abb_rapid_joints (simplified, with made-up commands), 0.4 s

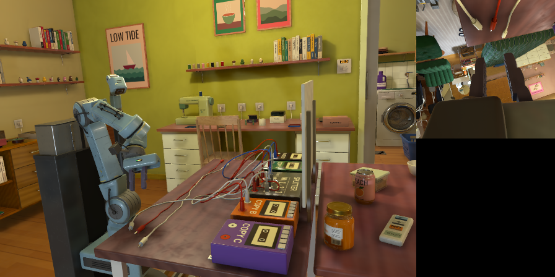R joints -4 -17 -30 121 -58 56 -124, 322 -264 103, 28 -57 -77, 95 28 14, 24. Torso joints 173. Base. Camera 853 -972 392, -37 91 -19, 93 36 -7
MoveAbsJ [-4.3,-17.4,-30.3,120.8,-57.8,56.3,-124.3], v10, fine, tool0;
g_MoveTo 24.1;
Set_torso [173.3];
Set_base [0.0,0.0,0.0];

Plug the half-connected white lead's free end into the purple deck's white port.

MoveAbsJ [-3.4,-15.5,-35.0,128.8,-63.6,41.8,-125.3], v150, fine, tool0;
